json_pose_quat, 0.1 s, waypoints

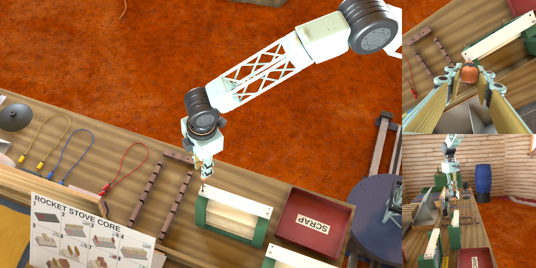R 827 554 386, -1 -1 -100, -78 63 0, 29. Base. Camera 539 1312 1822, 20 -51 -84, -93 -36 0
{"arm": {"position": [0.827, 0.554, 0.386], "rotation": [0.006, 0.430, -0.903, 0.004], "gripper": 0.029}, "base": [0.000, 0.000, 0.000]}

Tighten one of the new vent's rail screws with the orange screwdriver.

{"arm": {"position": [0.827, 0.555, 0.389], "rotation": [0.000, 0.588, -0.809, 0.000], "gripper": 0.021}}
